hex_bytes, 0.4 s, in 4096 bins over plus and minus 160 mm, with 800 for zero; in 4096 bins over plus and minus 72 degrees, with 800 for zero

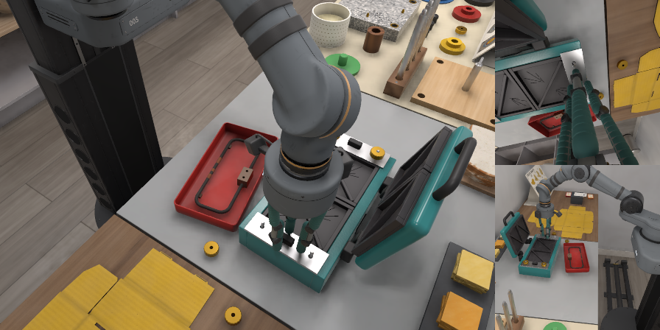R 74 563 315, 0 100 0, -9 0 -100, 30. Base. Camera 647, 1 77 64, 100 -1 0

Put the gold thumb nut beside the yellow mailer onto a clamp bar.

76D8C36857FF801734C43800800800
